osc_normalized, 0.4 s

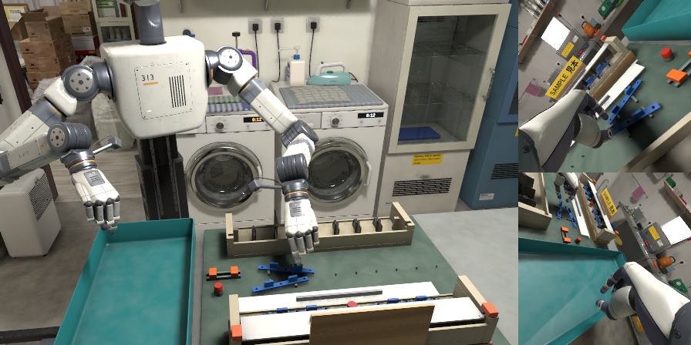R 466 -254 166, 12 -12 -99, 92 39 6, 4, tips 15 33 124, 16 60 126, 6 44 74, -10 40 66, -22 39 60. L 662 146 64, 23 5 -97, -85 49 -18, 8, tips 15 -30 125, 15 -63 126, 6 -43 74, -10 -41 66, -21 -39 60. Camera 1311 -283 717, -79 39 -47, 45 89 -1

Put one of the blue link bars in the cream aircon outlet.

[0.000, 0.000, 0.000, 0.000, 0.000, 0.000, 0.92, 0.000, 0.000, 0.000, 0.000, 0.000, 0.000, 0.000, 0.000, 0.000, 0.000, 0.000, 0.000, 0.000, 0.000, 0.000, 0.000, 0.000, -0.122, 0.000, 0.000, 0.000, 0.83, 0.000, 0.000, 0.000, 0.000, 0.000, 0.000, 0.000, 0.000, 0.000, 0.000, 0.000, 0.000, 0.000, 0.000, 0.000]
